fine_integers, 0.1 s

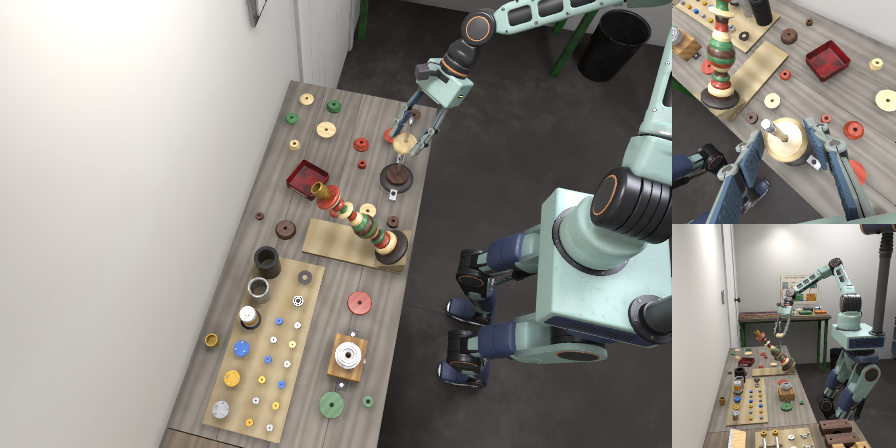R 418 -199 184, 32 43 -84, 79 -61 -1, 56. Base. Camera 443 466 1077, 9 -42 -91, -97 -23 1
41767,-19883,18368,-25092,-12356,-7251,5616,0,0,0

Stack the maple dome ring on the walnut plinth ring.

41726,-19971,14382,-25127,-12375,-7225,4525,4,-9,0
